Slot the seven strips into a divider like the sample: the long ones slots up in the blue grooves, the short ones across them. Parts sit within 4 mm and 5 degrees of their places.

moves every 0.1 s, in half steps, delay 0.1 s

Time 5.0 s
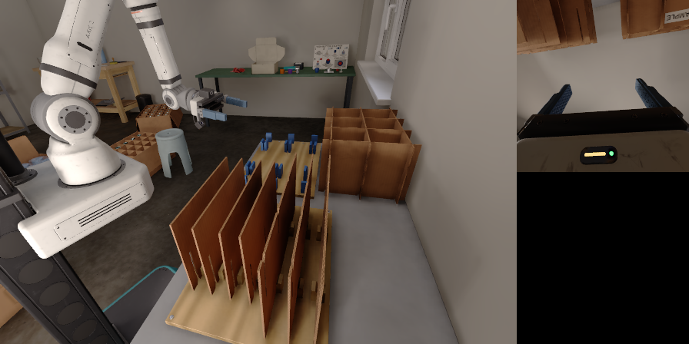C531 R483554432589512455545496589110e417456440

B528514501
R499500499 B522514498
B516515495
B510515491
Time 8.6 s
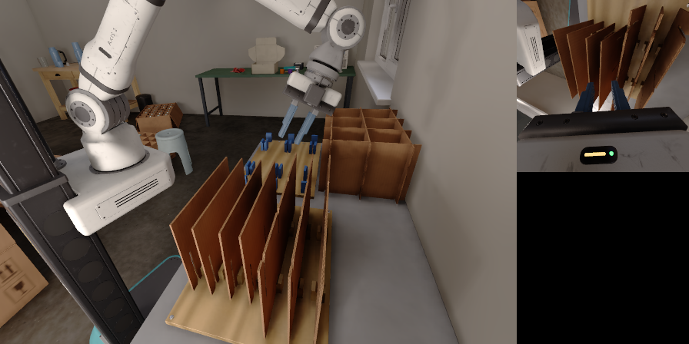C531 R515557374455589489589544488029e459466397

R545532431539524463500
R545532431535522459500
R544530433530518456500
R543526438523516457500
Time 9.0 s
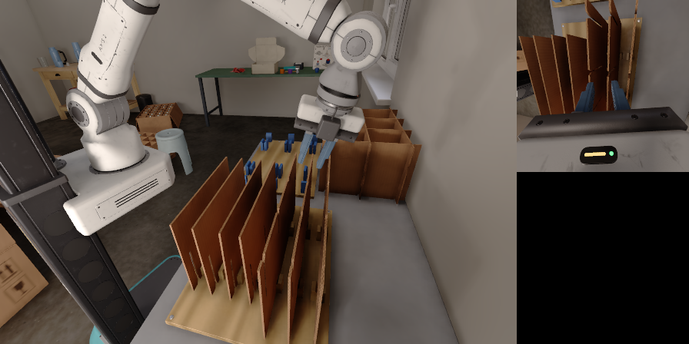C531 R525565359481595524595523481029e459470381

R531518451515514466500
R519510471508510479500
R509504489503504489500
hold
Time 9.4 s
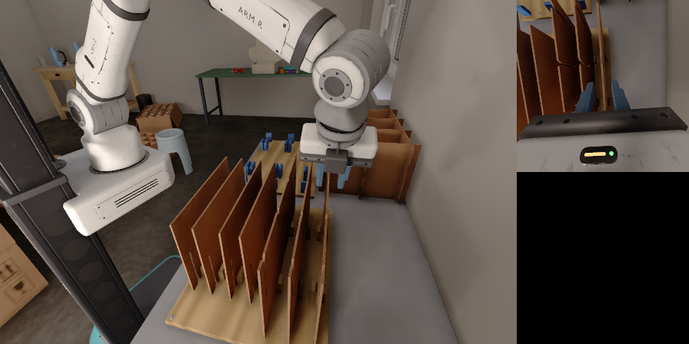C531 R532569348508593536596502473029e456473371

hold
hold
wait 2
R500500503
hold
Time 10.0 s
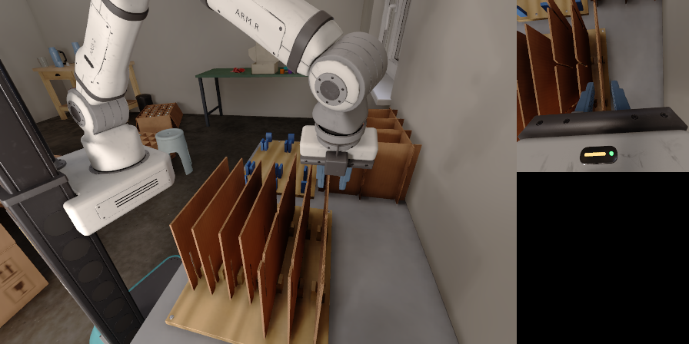C531 R532569348510593536596500473029e456473371

hold
hold
R497510503
R496520507
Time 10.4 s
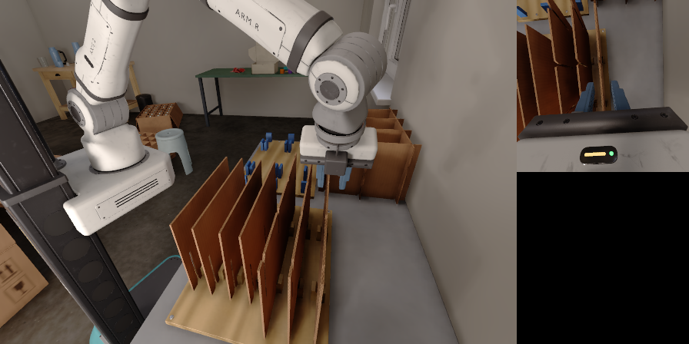C531 R532569348510593536596500473029e456473371

R497538506
R498552504500500503500
R499558501
R499552501
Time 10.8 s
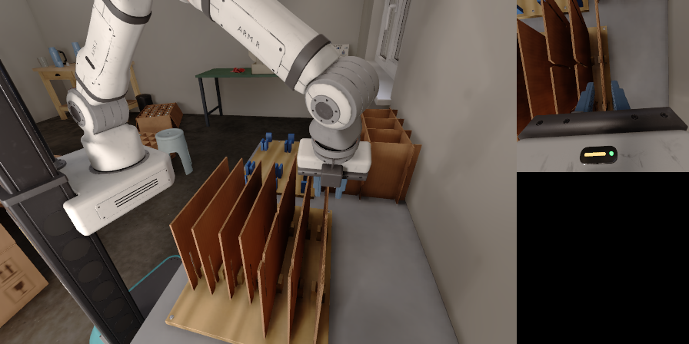C531 R531577349509593536596501472029e458475371

R499540501
R500526500
R500512500
R500502500
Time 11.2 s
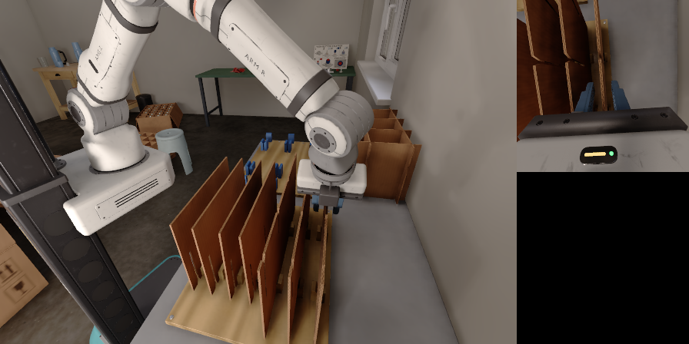C531 R531586349509593536596502472029e461479369

hold
hold
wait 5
R499498499500500500471
hold
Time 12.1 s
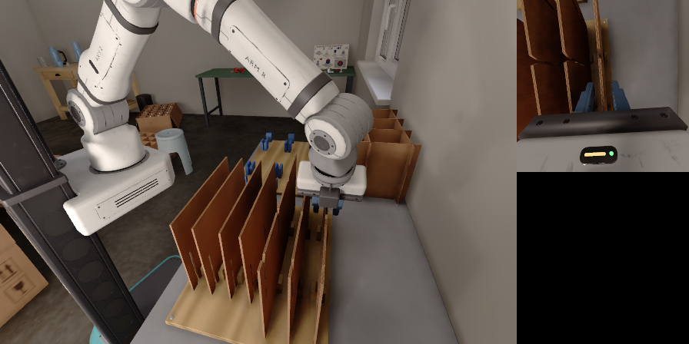C531 R531586349509593536596502472029e461479369

R500500500
hold
hold
hold
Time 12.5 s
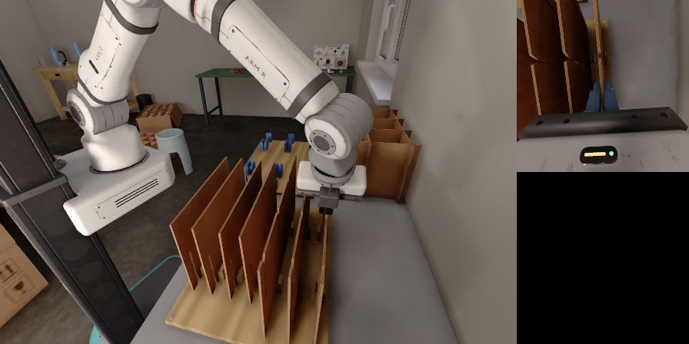C531 R531586349509593536596502472004e461479369

hold
hold
R500492500
R500478500
R499454501
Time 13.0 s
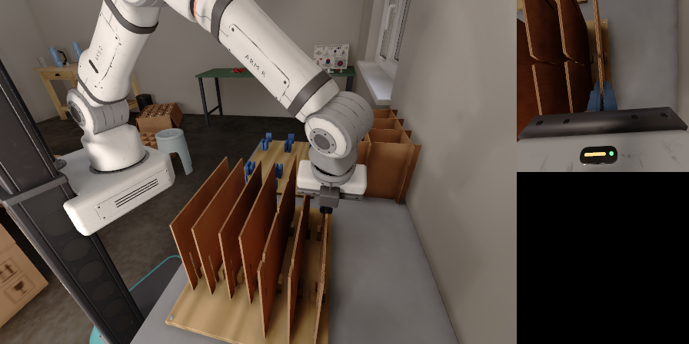C531 R531585349509593536596502472003e461479369

R499428501
R499408501
R500396500
R501392501
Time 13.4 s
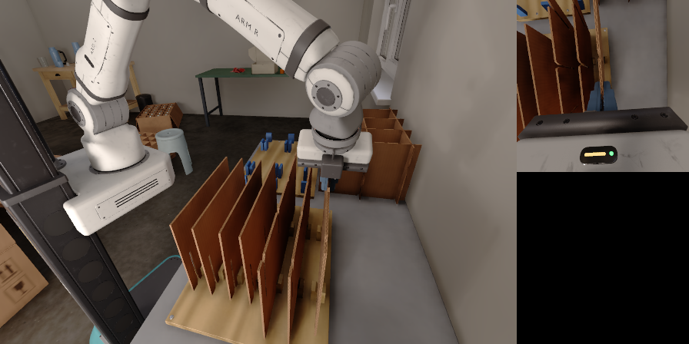C531 R531569349509593536596501472003e456472372

R501392504
R502392511
R505394520
R509400536
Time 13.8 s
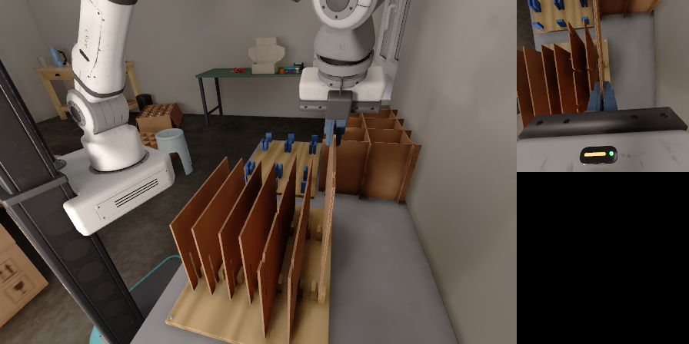C531 R532545351509593536596501472003e450465376

R513410551
R518432571
R521464590
R520486602
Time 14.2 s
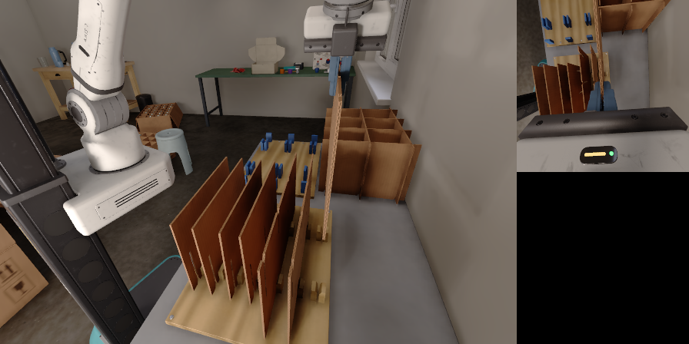C531 R535528364509593536596502472003e447461383

R514496608
R511498608
R508500608
R507500606
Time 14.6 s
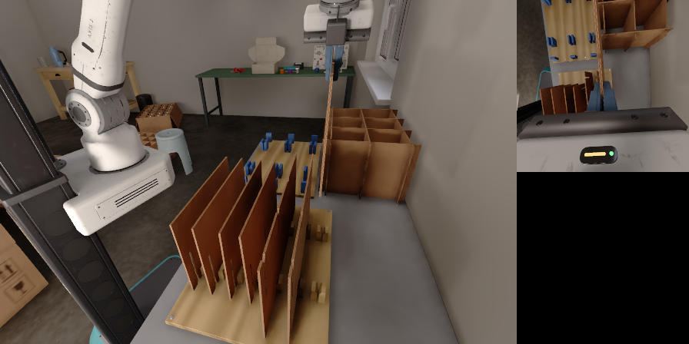C531 R538527387509593536596502472003e446457393

R507500606
R508498608
R508500608
R508500608
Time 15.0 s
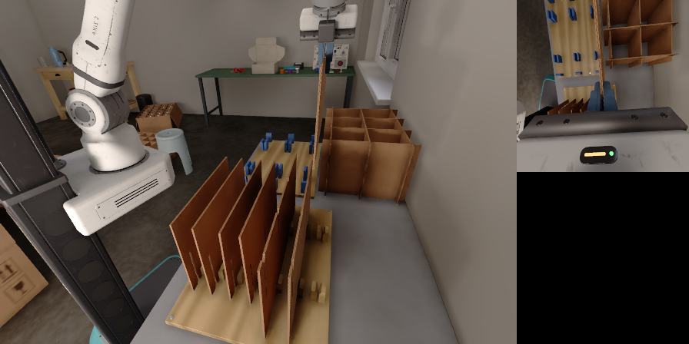C531 R540527411509593535596502472003e444454402

R505498608
R507498606
R507498606
R510500606
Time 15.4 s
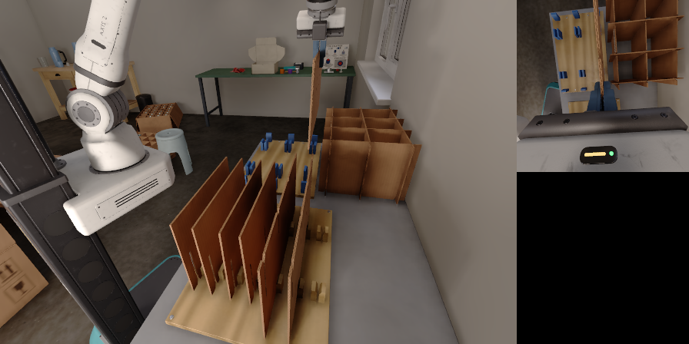C531 R542527435509593535596502472003e445454411

R511500608
R515508604
R521524598
R522550581
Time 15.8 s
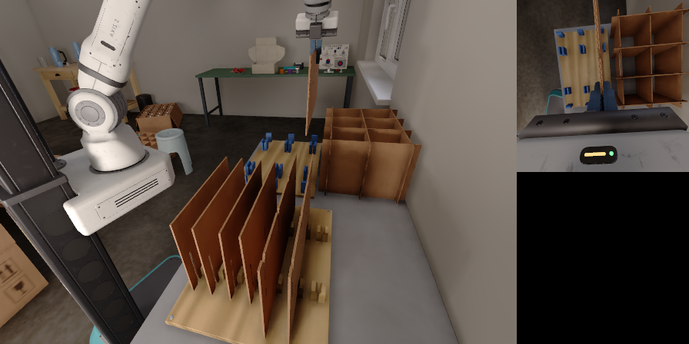C531 R545528458509593535596501472003e449457420

R517576561
R512594541
R508602526
R504602513
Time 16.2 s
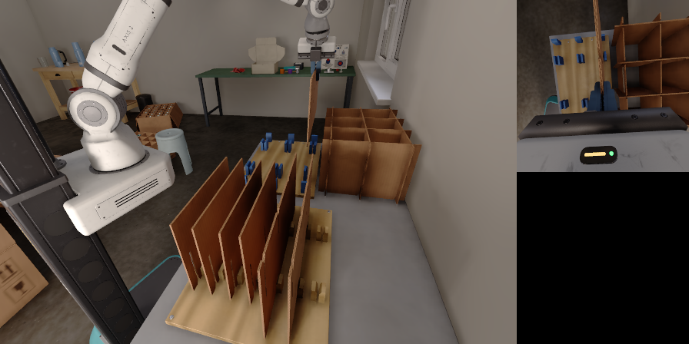C531 R548546470509593535596502473003e456464427

R503600503
R500584500
R500556500
R499528499
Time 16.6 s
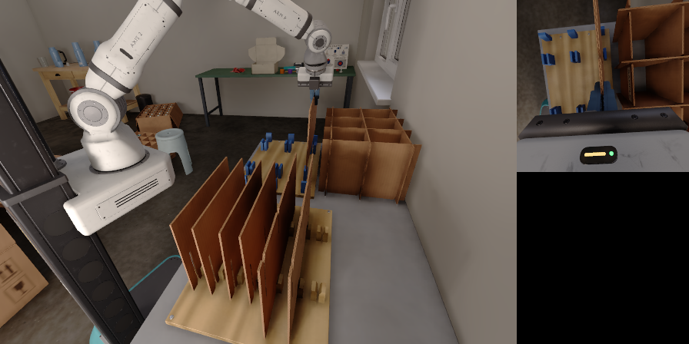C531 R549566471509593535596502472003e462470429

R499512499
hold
hold
hold
R500506500
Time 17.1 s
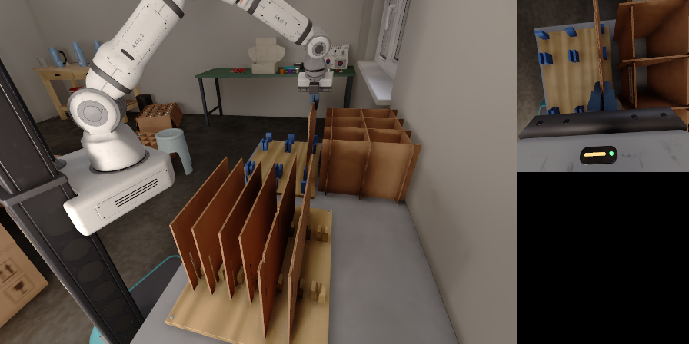C531 R549569471509593535596501472003e463471429

R500516500
R499526501
R500530500
R500530500
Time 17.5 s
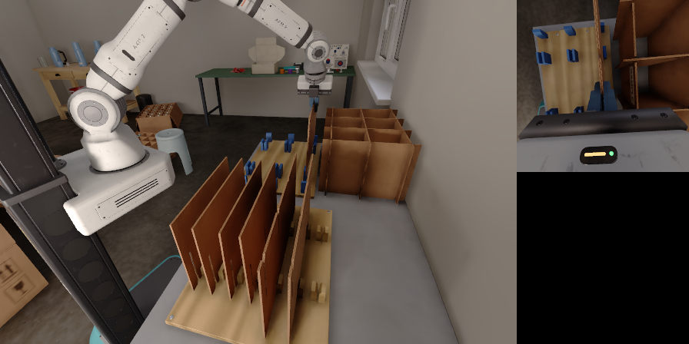C531 R549572471509593535596502472003e464472430

R499528499
R499526499
R500528500
R500534500
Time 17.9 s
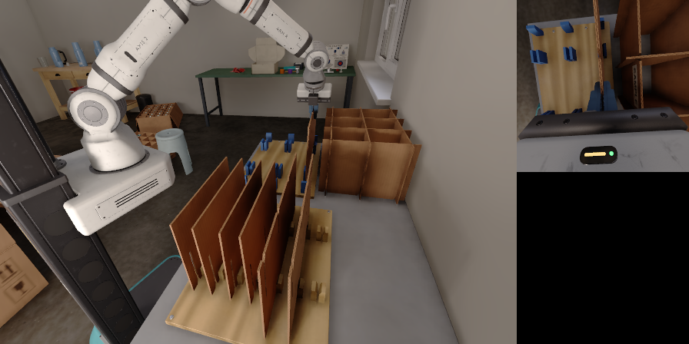C531 R549578471509593535596501472003e467475430

R500536500
R500528500
R500520500
hold
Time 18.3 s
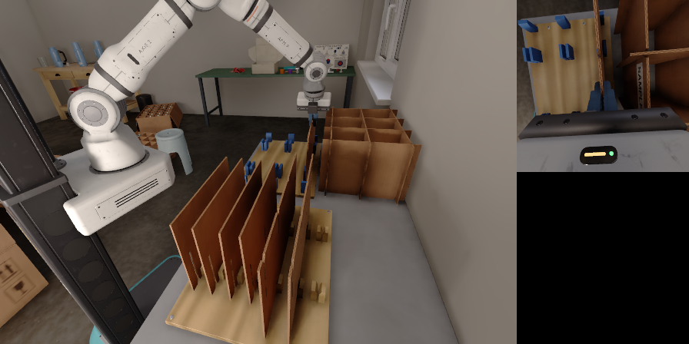C531 R549586471509593535596501472003e469478431

R500502500
hold
hold
R500500500
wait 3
R500500500500500500525
hold
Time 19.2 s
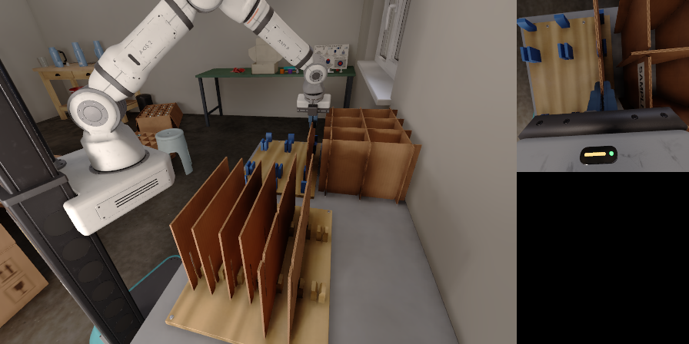C531 R549587471509593535596501472003e470478431

hold
hold
hold
hold
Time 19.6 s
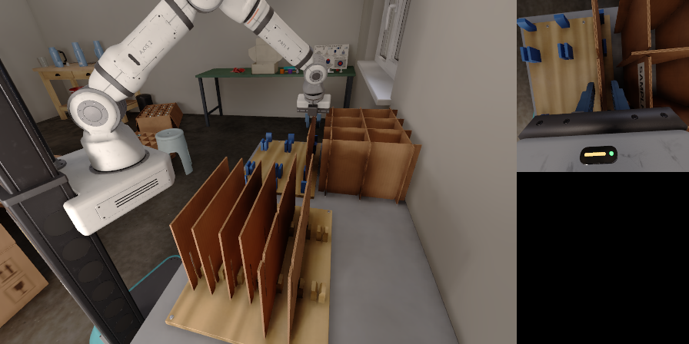C531 R549587471509593535596501472028e470478431

R500494500
R500480500
R499458499
R497432497
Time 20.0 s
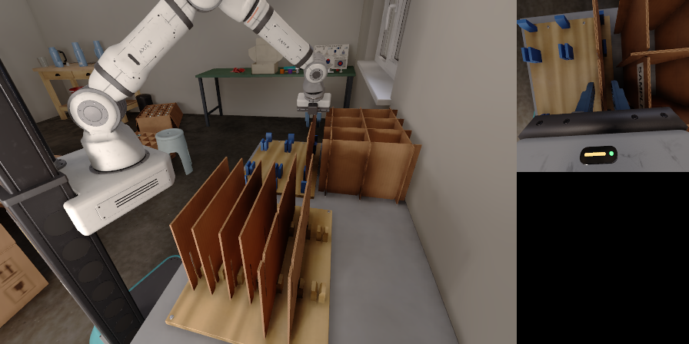C531 R549585471509593535596501472028e469478431

R496416487
R488418461
R481434436
R477460414
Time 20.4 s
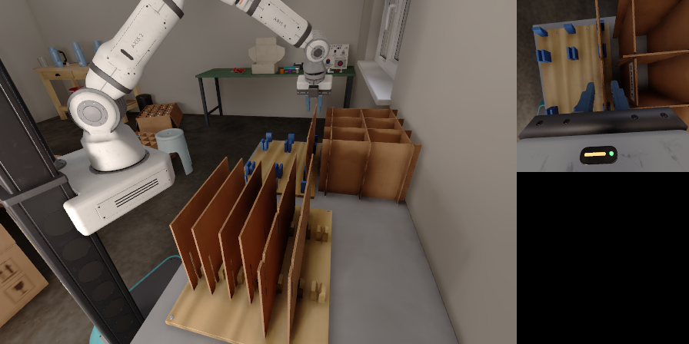C531 R548569468509593535596501472028e462470428

R476484404
R476496399
R478500397
R478500397497500500500
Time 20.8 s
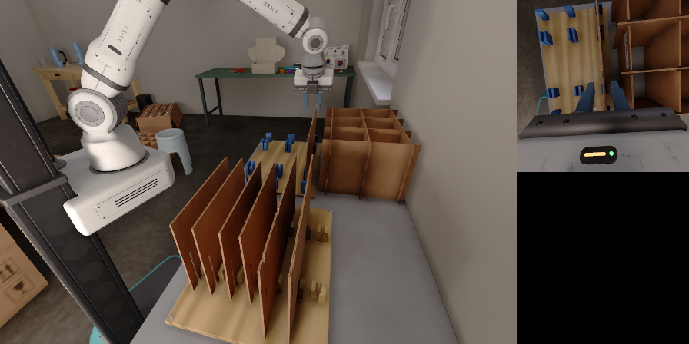C531 R542563448509593536596501472028e456463418

R478502397
R478500397
R479500396
R480500398
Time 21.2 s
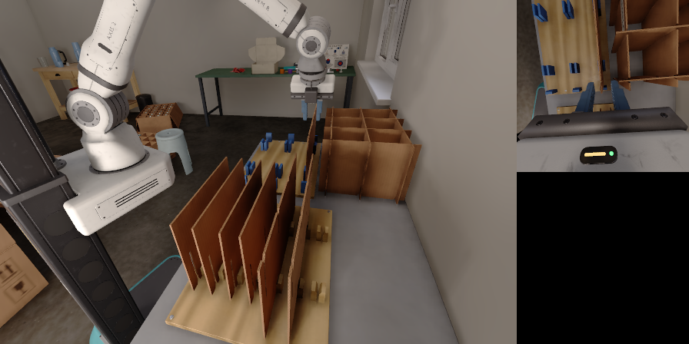C531 R537563425509593535596501472028e452459408

R479500399
R478500397499500501500
R479500396
R479500399
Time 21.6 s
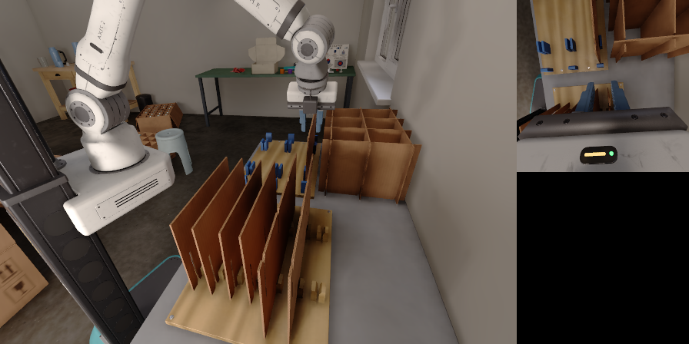C531 R532563403509593535596501472028e450458399

R479502399497500500500
R478500397
R478500397
R478504397
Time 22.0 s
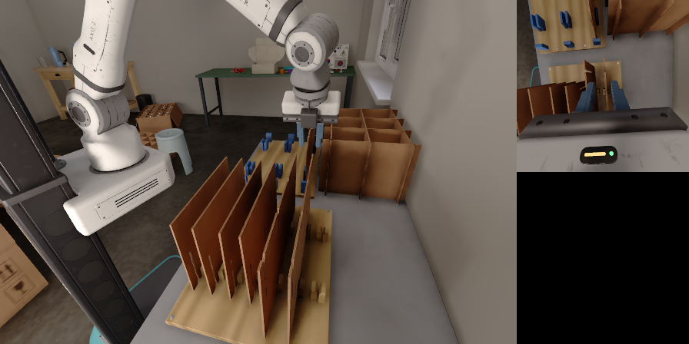C531 R528563380509593535596501472028e448459389

R476512402499500501500
R477522409
R481528427
R487528454
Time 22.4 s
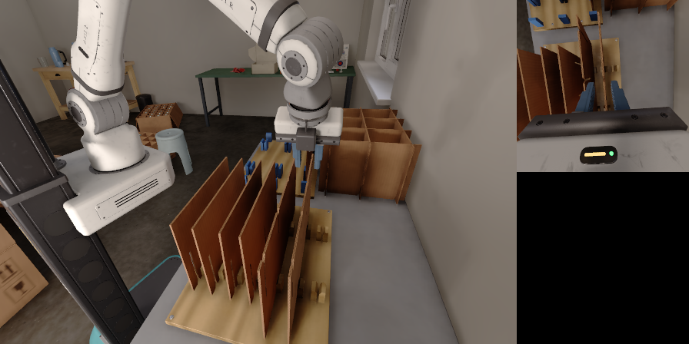C531 R522566359509593534596501472028e448463379

R495522480
R497512494
hold
R500500500
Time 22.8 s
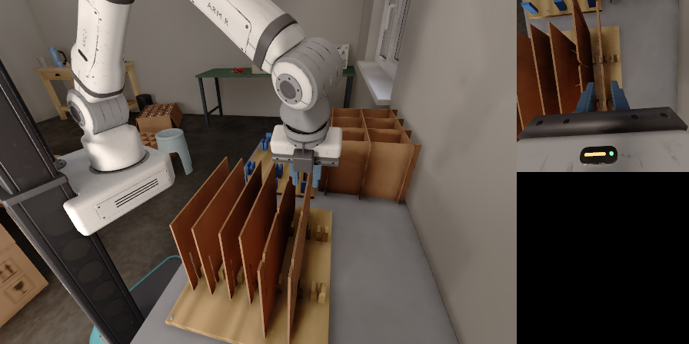C531 R520570352509593534596501472028e449465375

hold
hold
R501508501
R501518501
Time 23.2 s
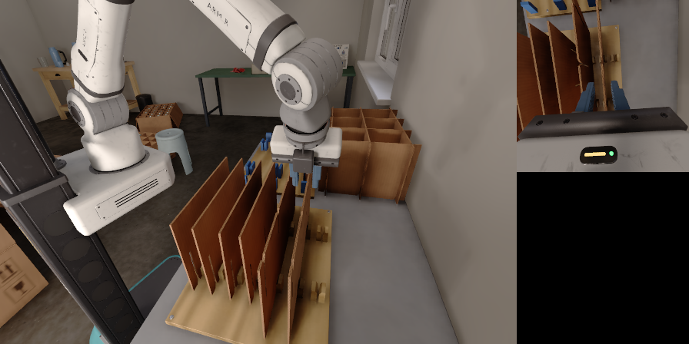C531 R520571352509594534596501472028e449465375

R501534501
R500548500
R500554500
R500550500
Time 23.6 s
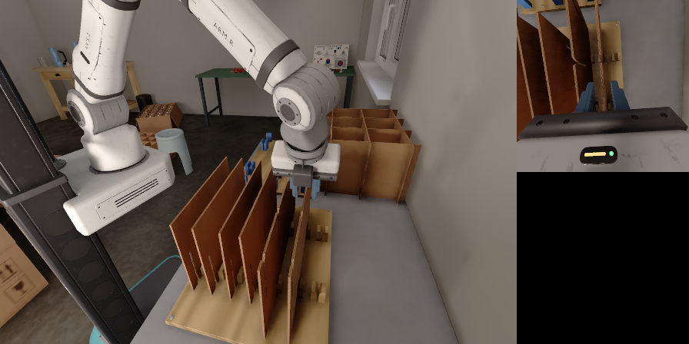C531 R521579353508594534596501472028e452468373

R500536500
R500522500
R500510500
hold
